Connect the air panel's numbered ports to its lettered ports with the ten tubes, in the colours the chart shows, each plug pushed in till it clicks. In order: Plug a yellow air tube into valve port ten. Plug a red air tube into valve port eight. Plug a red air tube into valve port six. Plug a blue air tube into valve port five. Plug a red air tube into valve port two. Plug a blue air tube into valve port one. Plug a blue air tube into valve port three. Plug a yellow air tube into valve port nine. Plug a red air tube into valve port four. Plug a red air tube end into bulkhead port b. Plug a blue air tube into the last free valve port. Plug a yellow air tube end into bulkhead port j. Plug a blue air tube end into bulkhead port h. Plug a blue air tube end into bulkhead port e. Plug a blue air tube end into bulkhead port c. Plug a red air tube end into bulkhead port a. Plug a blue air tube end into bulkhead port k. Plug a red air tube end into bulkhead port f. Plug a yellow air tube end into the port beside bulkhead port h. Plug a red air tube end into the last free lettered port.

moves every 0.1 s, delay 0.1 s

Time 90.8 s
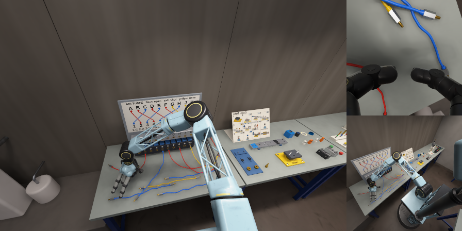C536 R429729374493600493463491408019t500477658i530624657m500520660r470625657e534598383 E491536

R460495454505468497500e449503489
R461493463505472498500e453502488
R465493471505476498500e460502488
R475494481503483499500
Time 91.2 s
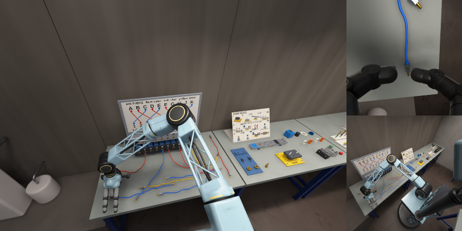C536 R412727357499600499507499400019t500478658i530624657m500520660r470625657e513599379 E491536

R485497489502490500500
R494497497501496500500
R499499499500499500500
hold
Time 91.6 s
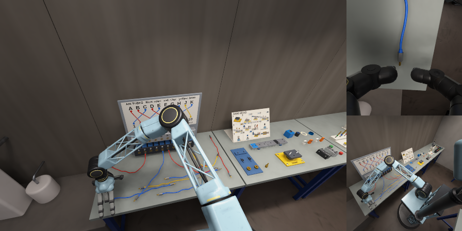C536 R406725353500600501521501402019t500478658i530624657m500520660r470625657e504599376 E491536

hold
R501506501
R503514503500501500500
R505527505500502500500
